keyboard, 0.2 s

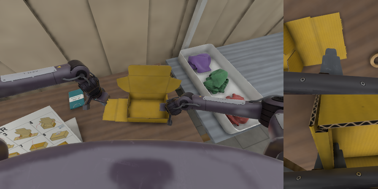R 165 733 324, 1 92 40, -100 0 3, 9. L -224 636 305, 6 100 1, -94 5 33, 0. Base. Head 0 60. Camera 1538, 0 87 50, 100 0 0

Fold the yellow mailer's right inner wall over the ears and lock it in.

R> f3 w1 x3 L> a23 f23 s1 k1 q10 j1
